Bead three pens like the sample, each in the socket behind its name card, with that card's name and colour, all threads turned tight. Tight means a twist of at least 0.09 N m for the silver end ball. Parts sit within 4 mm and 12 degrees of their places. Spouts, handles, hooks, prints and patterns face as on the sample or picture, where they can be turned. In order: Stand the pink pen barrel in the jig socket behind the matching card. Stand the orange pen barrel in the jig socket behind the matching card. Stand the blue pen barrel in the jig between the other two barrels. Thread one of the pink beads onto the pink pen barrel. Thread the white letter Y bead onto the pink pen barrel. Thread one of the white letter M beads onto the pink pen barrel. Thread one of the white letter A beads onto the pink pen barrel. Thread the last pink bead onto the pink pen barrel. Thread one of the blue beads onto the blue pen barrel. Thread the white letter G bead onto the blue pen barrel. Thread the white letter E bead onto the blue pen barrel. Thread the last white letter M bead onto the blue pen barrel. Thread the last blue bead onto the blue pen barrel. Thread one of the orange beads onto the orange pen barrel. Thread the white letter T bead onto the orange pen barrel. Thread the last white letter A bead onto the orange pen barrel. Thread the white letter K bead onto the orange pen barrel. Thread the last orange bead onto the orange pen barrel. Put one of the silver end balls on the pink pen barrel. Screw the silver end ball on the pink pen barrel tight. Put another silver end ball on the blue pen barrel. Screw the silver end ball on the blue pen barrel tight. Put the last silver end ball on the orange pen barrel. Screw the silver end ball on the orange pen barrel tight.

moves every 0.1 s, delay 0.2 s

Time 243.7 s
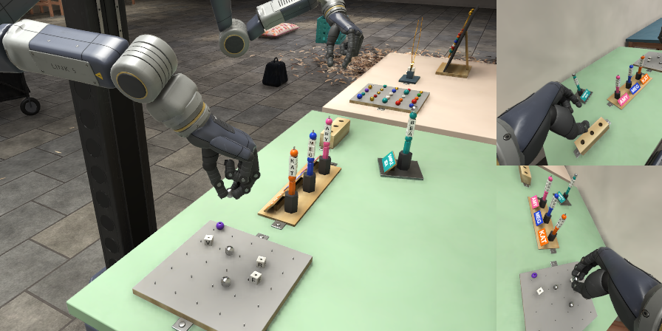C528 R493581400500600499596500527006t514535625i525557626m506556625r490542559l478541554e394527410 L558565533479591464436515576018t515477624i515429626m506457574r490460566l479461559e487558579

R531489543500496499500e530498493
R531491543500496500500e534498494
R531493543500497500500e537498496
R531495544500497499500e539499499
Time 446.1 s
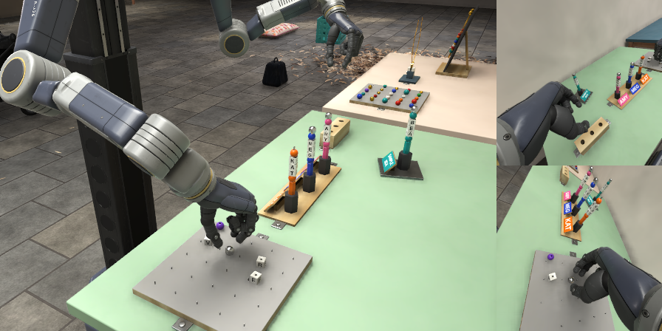C528 R490606397500600500584500554022t515528624i524566625m506566625r490541565l479540559e409547425 L558564533479591464437515576018t515477624i515429626m506457574r490460566l479461559e487558579

hold
hold
R500498501
hold
R500499501
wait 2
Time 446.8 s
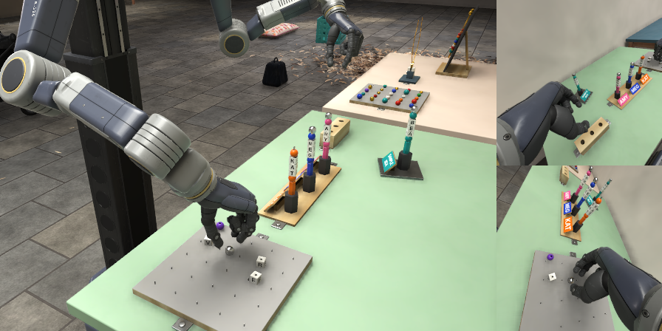C528 R490606398500600500584500554022t515528624i524566625m506566625r490541565l479540559e409547425 L558564533479591464437515576018t515477624i515429626m506457574r490460566l479461559e487558579

R499504501
R499509501
R499511501
R499510500
R499508500
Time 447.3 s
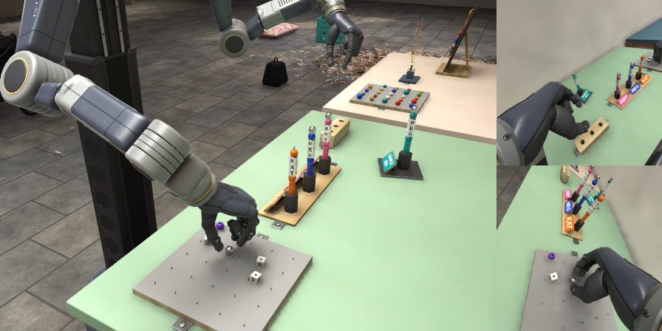C528 R490609398500600500584500554022t515528624i524566625m506566625r490541565l479540559e409547425 L558564533479591464437515576018t515477624i515429626m506457574r490460566l479461559e487558579

R500505501
hold
hold
hold
